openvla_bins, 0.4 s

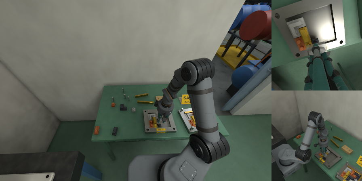R 192 224 831, 0 70 72, 88 -34 33, 29. Base. Camera 1695, 0 -70 -72

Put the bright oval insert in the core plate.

165 143 143 128 121 121 32 128 128 128
